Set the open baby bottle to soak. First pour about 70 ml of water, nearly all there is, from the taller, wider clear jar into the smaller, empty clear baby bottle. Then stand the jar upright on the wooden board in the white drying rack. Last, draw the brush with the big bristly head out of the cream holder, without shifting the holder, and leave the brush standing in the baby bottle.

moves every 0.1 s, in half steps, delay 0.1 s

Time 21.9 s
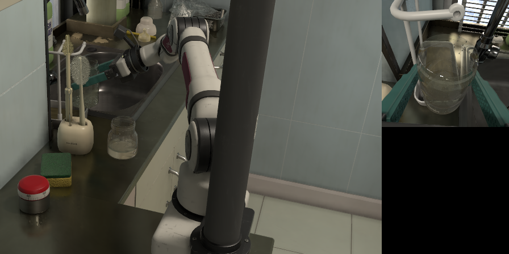C528 R442653587413547515517500598075

hold
hold
hold
hold
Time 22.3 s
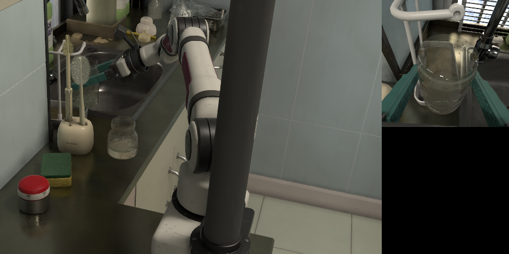C528 R442653587413547515517500598075

hold
hold
hold
hold
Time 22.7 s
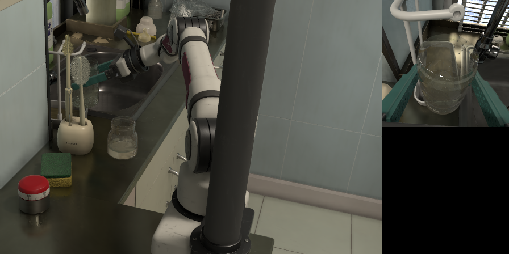C528 R442653587413547515517500598075

hold
hold
hold
hold
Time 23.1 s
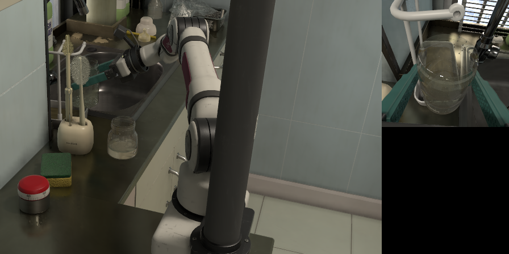C528 R442653587413547515517500598075

hold
hold
hold
hold
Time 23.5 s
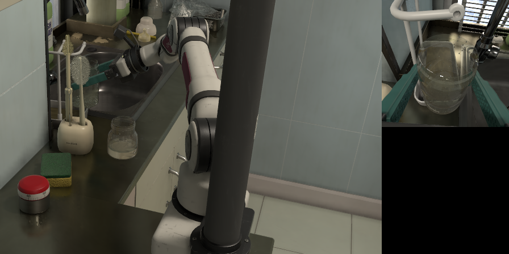C528 R442653587413547515517500598075

hold
hold
hold
hold
